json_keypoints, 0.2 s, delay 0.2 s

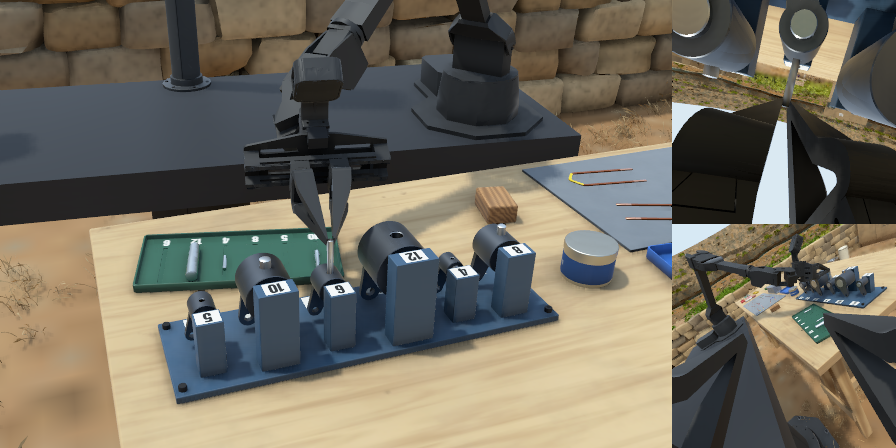R 262 -272 197, 36 93 -8, 91 -36 -20, 66. L 577 100 117, 94 -6 -34, 6 100 0, 5. Camera 1215 -41 480, -86 20 -48, 22 97 1
{"right": {"points": [219.3, -383.9, 206.6, 222.9, -256.4, 205.4, 301.1, -287.8, 188.5]}, "left": {"points": [464.5, 107.0, 157.9, 577.8, 112.6, 116.8, 576.2, 87.3, 116.9]}}

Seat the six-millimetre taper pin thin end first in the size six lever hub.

{"right": {"points": [219.1, -383.9, 206.6, 222.7, -256.5, 205.3, 301.0, -287.9, 188.4]}, "left": {"points": [464.4, 107.1, 154.6, 577.4, 110.2, 113.0, 576.2, 90.3, 113.0]}}
